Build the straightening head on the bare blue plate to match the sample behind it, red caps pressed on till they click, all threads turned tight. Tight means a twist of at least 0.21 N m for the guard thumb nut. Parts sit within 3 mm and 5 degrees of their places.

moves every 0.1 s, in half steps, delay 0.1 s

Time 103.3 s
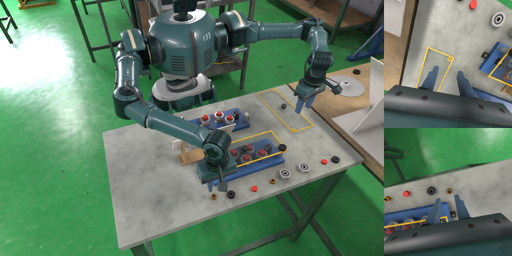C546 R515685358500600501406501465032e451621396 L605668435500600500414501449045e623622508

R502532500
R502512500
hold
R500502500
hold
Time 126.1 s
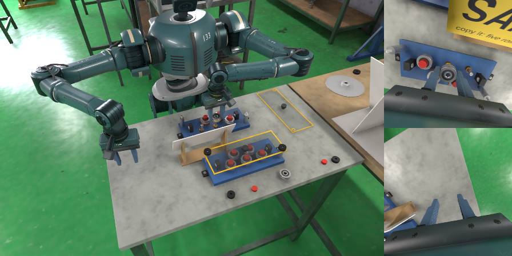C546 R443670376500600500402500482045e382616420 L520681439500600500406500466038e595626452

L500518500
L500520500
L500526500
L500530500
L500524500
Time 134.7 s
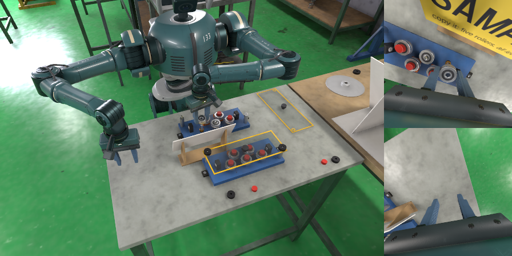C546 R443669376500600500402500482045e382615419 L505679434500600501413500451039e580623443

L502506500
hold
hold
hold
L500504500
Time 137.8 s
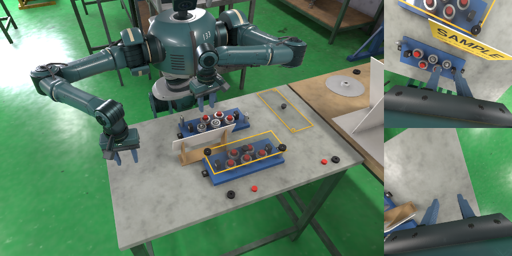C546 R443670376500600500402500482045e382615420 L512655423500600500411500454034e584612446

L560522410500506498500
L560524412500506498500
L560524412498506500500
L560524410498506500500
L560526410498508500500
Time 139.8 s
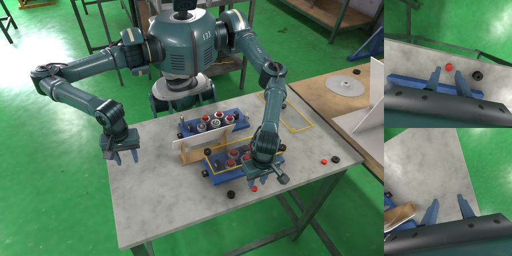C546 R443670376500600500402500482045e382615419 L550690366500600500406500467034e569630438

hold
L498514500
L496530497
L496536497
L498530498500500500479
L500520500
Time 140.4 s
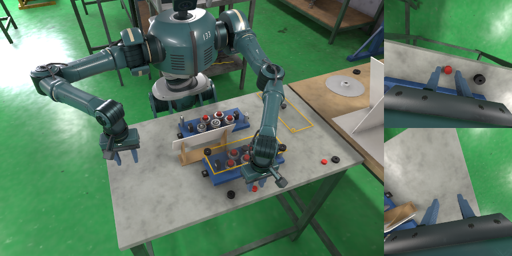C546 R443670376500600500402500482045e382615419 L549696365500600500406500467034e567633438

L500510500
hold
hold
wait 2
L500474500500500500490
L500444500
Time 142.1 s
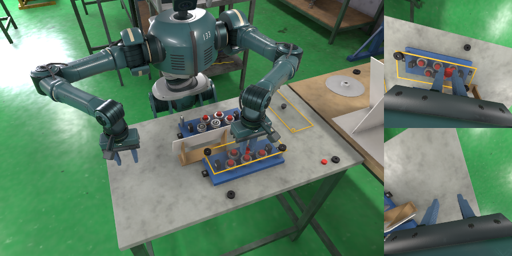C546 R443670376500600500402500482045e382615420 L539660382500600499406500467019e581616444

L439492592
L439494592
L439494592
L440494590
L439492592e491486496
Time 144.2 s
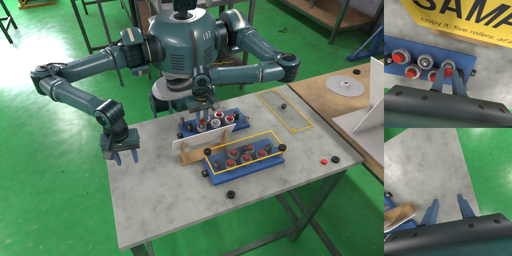C546 R443670376500600500402500482045e382615420 L505680434500600500406500467019e581625443

L498518502
L500518500
L500518500
L500518500
L500520500
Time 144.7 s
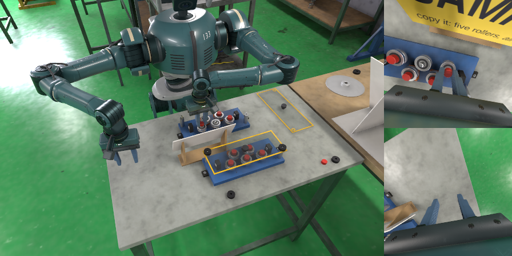C546 R443670376500600500402500482045e382615420 L505684434500600500406500467019e580627443

L500520500
L500516502
hold
L500508502
L500500502
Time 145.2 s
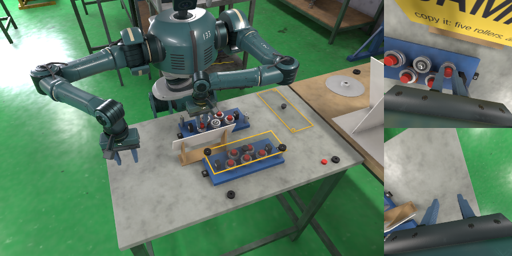C546 R443670376500600500402500482045e382615419 L505686434500600500406500467019e580628443

L500498502
hold
L498496502
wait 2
L500500502
L500502502500500500510
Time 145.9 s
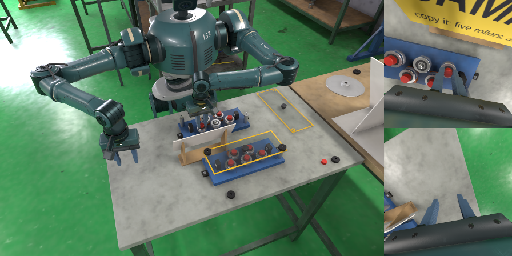C546 R443670376500600500402500482045e382615419 L505686434500600500406500467019e580628443

L500502502500500500508
hold
hold
L500496500
L500470500
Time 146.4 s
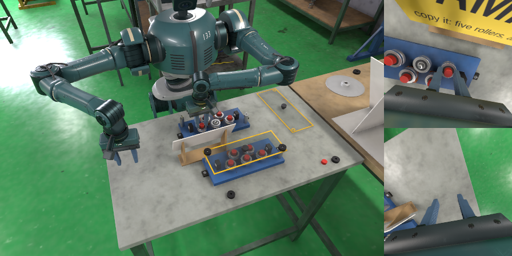C546 R443670376500600500402500482045e382615420 L505686434500600500406500467027e580628443

L500440498500500500507
L498412498
L500396498
L513390494500498500500
L533398488500494500500
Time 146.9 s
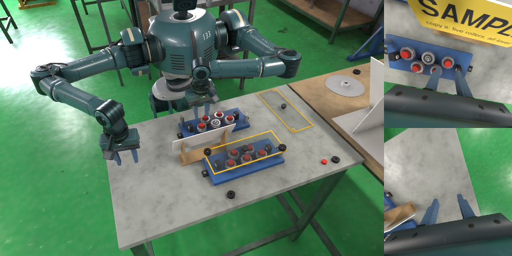C546 R443670376500600500402500482045e382615419 L505669434500600500406500467034e580619443

L563430478500488500500
L589466470500484500500
L603500465502482500500
L607518464502482500500
L607528464500482498500e566516558
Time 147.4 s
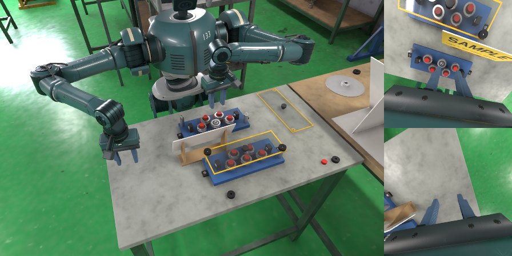C546 R443670376500600500402500482045e382615420 L522654428500600500410500457034e593613452

L605528465500482498500
L605526463500480500500
L605528463500480500500
L605528463498482498500
L605528465498482498500
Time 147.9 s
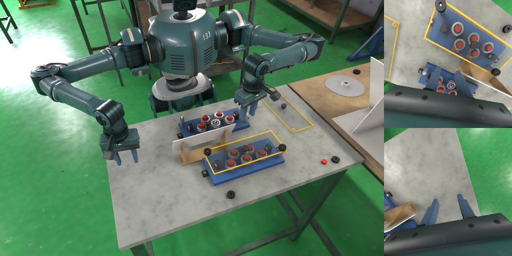C546 R443670376500600500402500482045e382615420 L550661418499600500418500442034e608618466

L605526465500482500500
L605526463500482500500
L605526463500482498500
L605526465500482498500
L605528465500482500500
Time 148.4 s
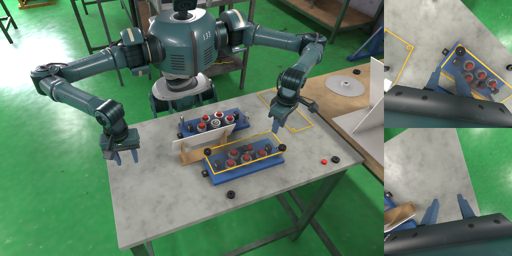C546 R443670376500600500402500482045e382615420 L577668409499600500429500430034e613622474

L605528463498482500500
L605526463498482498500
L603526463498482498500
L601532463500482498500
L596540466500482498500
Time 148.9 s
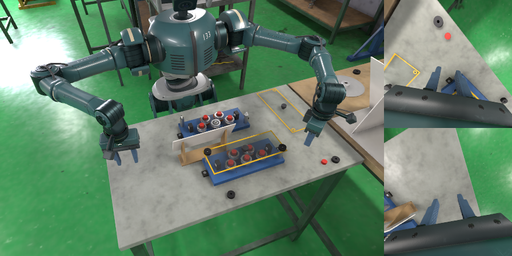C546 R443670376500600500402500482045e382615420 L604675399499600500441500419034e613625474

L570556475498488500500
L542568484498494500500
L516554491
L503528494
R500500500 L498508498
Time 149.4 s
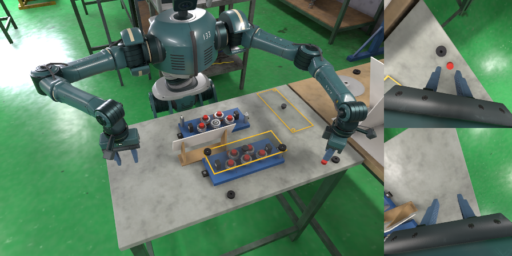C546 R443670376500600500402500482045e382615420 L620689394499600501449500414034e609630468

L498504500
hold
L500502500500498500500
hold
L500500500
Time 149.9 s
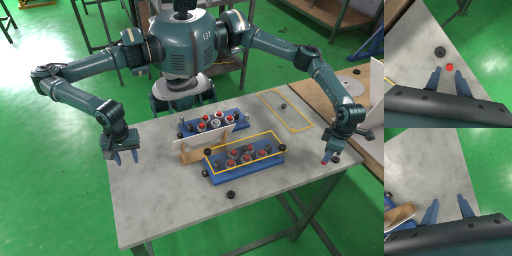C546 R443670376500600500402500482045e382615419 L620690393500600500449500414034e609631468

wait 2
L501512496
L500526492
L499534494
L500530498500500498479
L500520500
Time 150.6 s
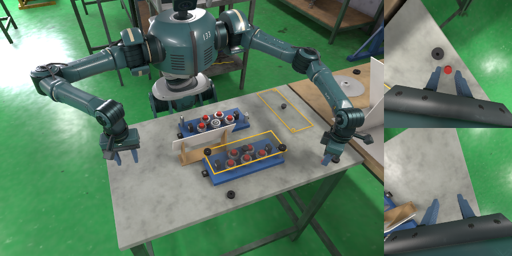C546 R443670376500600500402500482045e382615419 L620695392500600500450500414034e607633466

L500508500
L500502500
hold
hold
L498476502500500502492
L491448504500502502500
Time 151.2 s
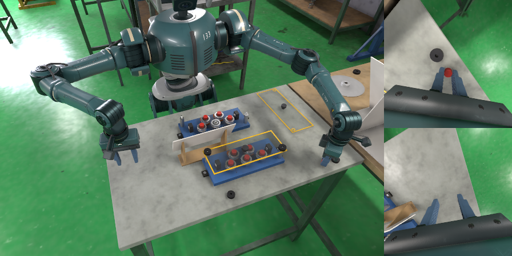C546 R443670376500600500402500482045e382615419 L620697392500600500450501414019e607633466

L476422510498506500500
L455420520500508500500
L435436530500512500500
L417458539502516500500e522476535
L408478543502520500500
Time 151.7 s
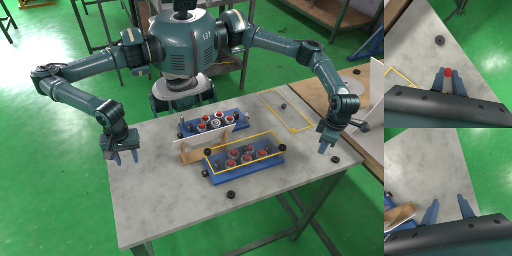C546 R443670376500600500402500482045e382615419 L612681396500600499445500417019e612627472

L404490544502520502500
L404496544502520502500
L402496544502518502500
L402494544500518502500
L402494544500520500500
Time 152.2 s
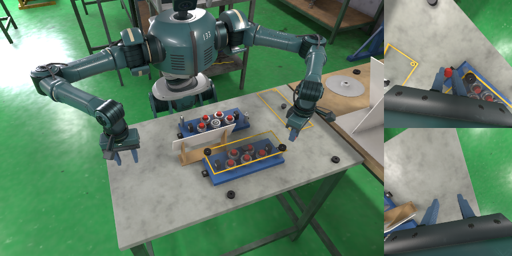C546 R443670376500600500402500482045e382615419 L587677408500600500431500427019e615625478

L404496544502520500500
L402496544502520502500
L402494544502520502500
L404494544500520500500
L402494544500520500500
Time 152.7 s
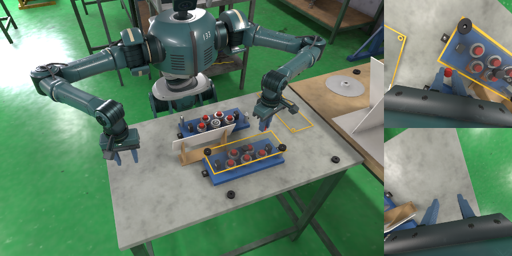C546 R443670376500600500402500482045e382615419 L562676420500600500420500441019e614625475

L404494542500518502500
L404492542502518502500
L404494544502520500500e462488446
L404496544500520500500e452490442
L406502543500518502500
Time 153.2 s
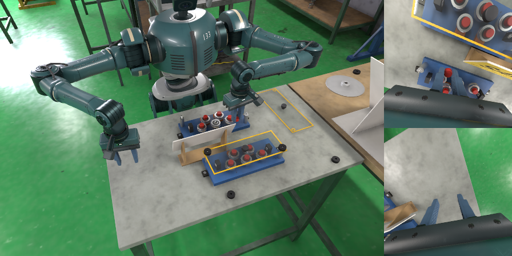C546 R443670376500600500402499482045e382615419 L537674431500600500410500456019e606624463

L424518536500514502500
L446534526500510500500
L471532513500506500500
L489522504
L500512500
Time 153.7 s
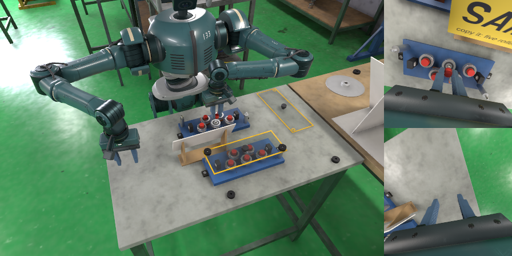C546 R443670376500600500402500482045e382615419 L520679440501600500406500466019e595627452

hold
hold
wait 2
L500504498
L501508496
L502514498
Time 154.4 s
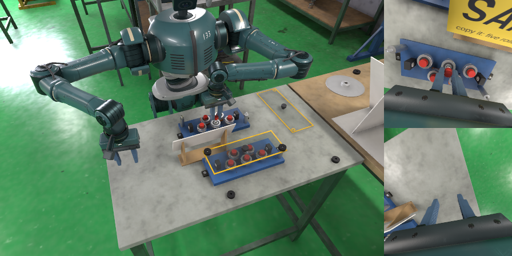C546 R443670376500600500402500482045e382615419 L520681440500600499406500466019e595628452

L502518500
L500518500
L500518500
L500518500
L500520500
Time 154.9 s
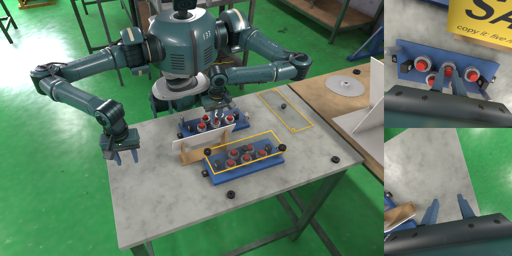C546 R443670376500600500402500482045e382615419 L520685439500600500406500466019e595630453

L500516500
L500514500
L500506500
L500498500
L500496500
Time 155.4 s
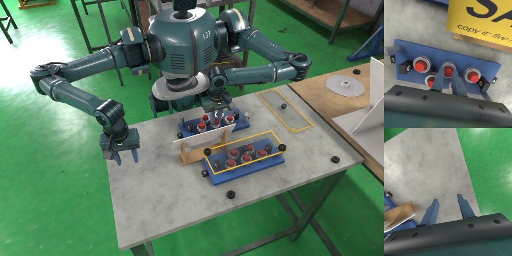C546 R443670376500600500402500482045e382615419 L520685439500600500406500466019e595631453

hold
hold
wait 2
L500498500
L500500500500500500510
L500502500500500500508
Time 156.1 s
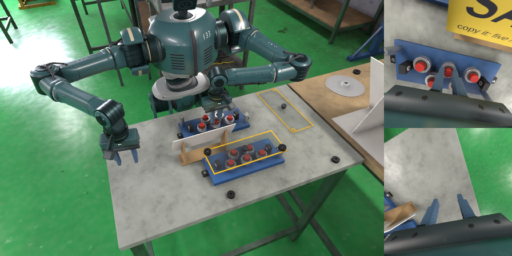C546 R443669376500600500402500482045e382615419 L520685439500600500406500466020e595631453

hold
hold
L502496500
L502474500
L507448503500496500511
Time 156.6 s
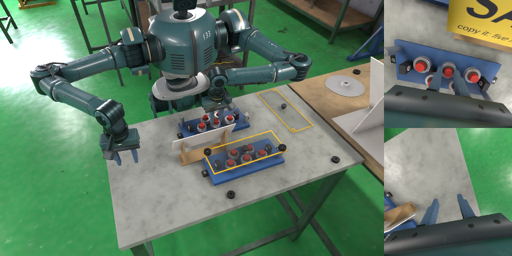C546 R443670376500600500402500482045e382615419 L521685439500600500406500466027e595631453

L525428509500488500500
L548428517500480500500
L566454527500472500500
L575484531502466500500
L581504534502462500500
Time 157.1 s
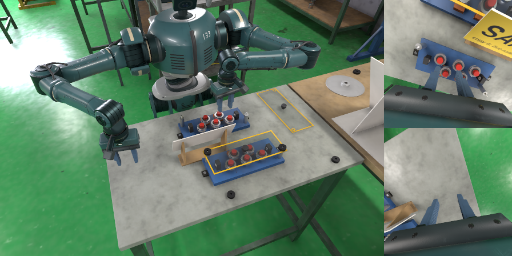C546 R443670376500600500402500482045e382615419 L533670444500600499414500449038e606623464

L583512534500462500500
L583516534500464498500
L581516534500464498500
L579516532500464500500
L579516532500464500500
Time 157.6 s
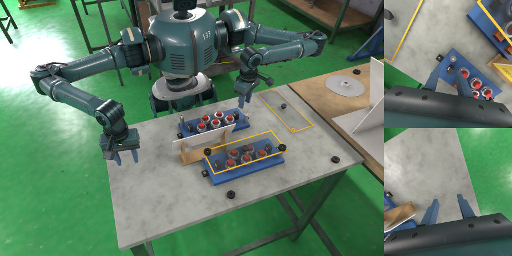C546 R443670376500600500402500482045e382615419 L553674452500600499433499425038e618625485

L581514534502464500500
L581514534502464498500
L581516532500464498500
L581516532500464498500
L581514534500464500500
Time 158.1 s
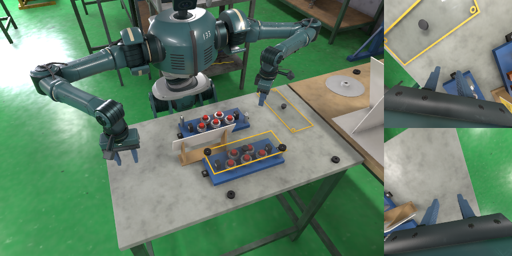C546 R443670376500600500402500482045e382615419 L574678460500600500461500408038e623625515

L581514534500462500500
L581516534500462498500
L579518532500464498500
L572522528500470500500e480496559
L559526524500474500500e485500544
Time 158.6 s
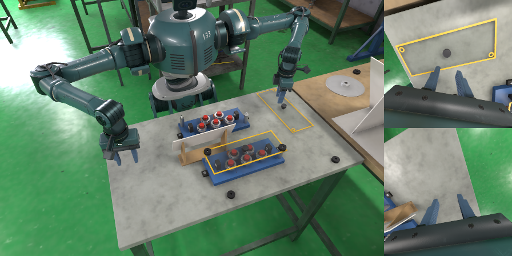C546 R443670376500600500402500482045e382615419 L594682468500600500493500400038e618622539

L534524513
L511516504500494498500
L500510500
hold
L500502500
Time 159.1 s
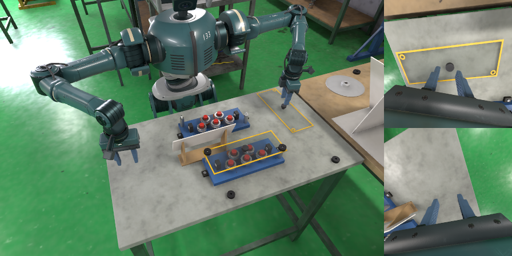C546 R443670376500600500402500482045e382615419 L601687471500600500502500400038e616622544

hold
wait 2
L501516496
L502532492
L501540494500502500500
L500536498500502500480
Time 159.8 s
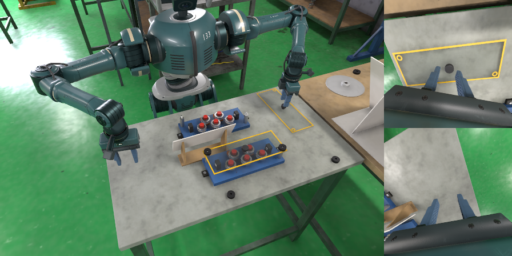C546 R443670376500600500402500482045e382615419 L601690470500600500502500400038e617622543

L500524500
hold
hold
hold
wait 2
L500472500500500500490
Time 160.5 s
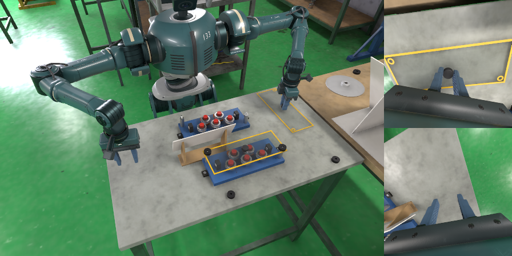C546 R443670376500600500402500482045e382615419 L601695470500600500501500400023e617623541

L500440500
L498410498
L495396495500502500500
L482392488500512500500
L465402481500522502500
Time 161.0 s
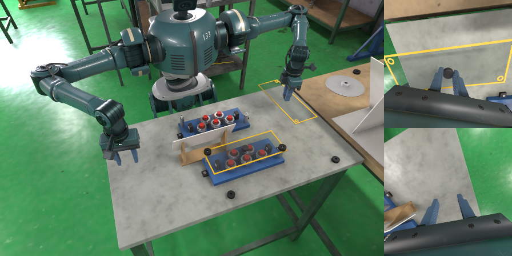C546 R443670376500600500402500482045e382615419 L600679469500600500501500400023e617622543

L448430472500530500500
L439458466500536500500
L435478465500538500500
Re500502500 L435484465500538502500e515494423
L434486465500538500500e512490417
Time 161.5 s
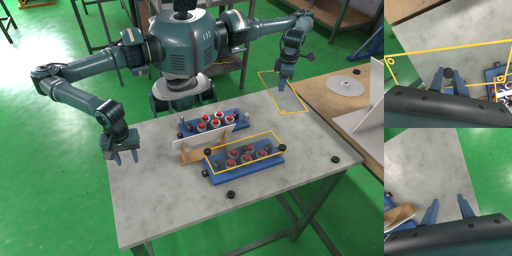C546 R443670376500600500402500482045e382615419 L588663463500600500474500403023e621622529

L434486465500540500500
L433488469500540500500
L434488471500538502500
L434488473500538502500
L434486475500538502500
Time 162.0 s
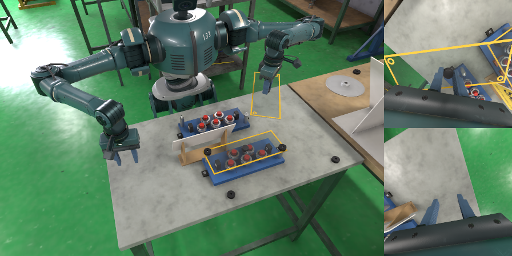C546 R443670376499600500402499482045e382616419 L570659455500600500442500418023e623620506

L431486476500538500500
L429486478500538500500e476480414
L429488480500538500500
L430488484500538502500
L429488486500538502500
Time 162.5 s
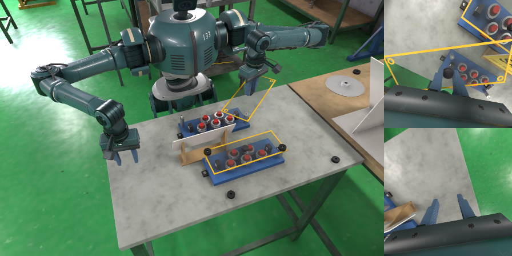C546 R443670376500600500402499482045e382616419 L552656449501600500418501443023e617617483

L427486486500538502500
L427486488500538500500
L425488489500540500500
L427490490498540500500
L429500490500538502500
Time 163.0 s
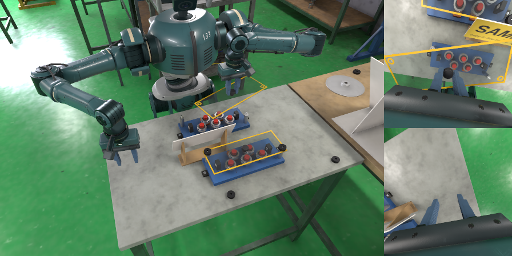C546 R443670376500600500402499482045e382616419 L531653446500600501402501478023e602613460

L437530490500532502500e450506452
L449562492500526500500
L470582496500516500500
L490584500
L502560502
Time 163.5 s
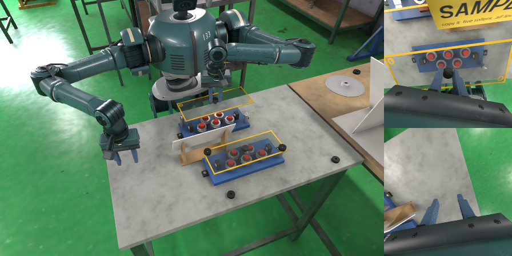C546 R443670376500600500402500482045e382616419 L519666444500600501400500501023e593621451

L502530500
L500510500
hold
hold
L500500500
